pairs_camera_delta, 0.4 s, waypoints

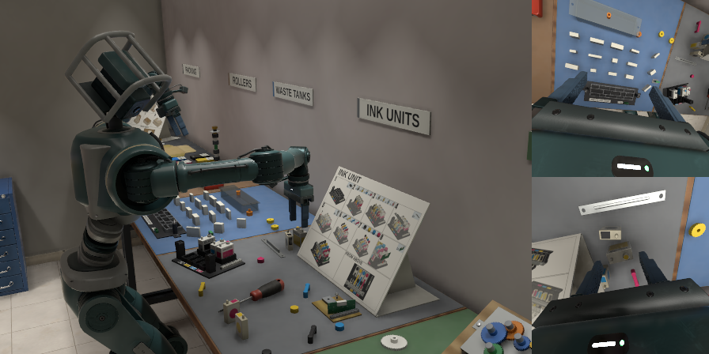R 104 137 1813, 2 96 26, -45 -23 87, 64. L -310 -164 2085, 40 89 23, 37 8 -93, 110. Base. Camera 703, -4 -96 -27

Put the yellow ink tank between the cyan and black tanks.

R: position x=+4 y=+39 z=+11 rotation rx=+0.1 ry=-1.2 rz=-0.8 | L: position x=+0 y=+0 z=+0 | base forward=+0 left=+0 turn_left=+0.0
